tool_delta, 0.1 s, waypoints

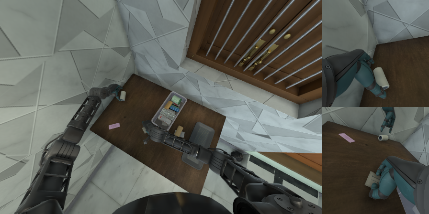R -115 846 145, -16 98 -9, -50 0 87, 16, tips 17 25 106, 17 68 107, 6 43 74, -10 40 66. L -327 768 418, 20 98 -1, 0 -1 -100, 67, tips 15 9 124, 15 -103 125, 6 -43 74, -10 -40 66. Base. Head -6 69. Camera 1604, 0 93 36, 100 0 0

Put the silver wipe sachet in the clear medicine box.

R499500506500500499498t500502500i500498500m500500500r500500500 L500500499500500500501t500500500i500500500m500500500r500500499 B500500500 E500500
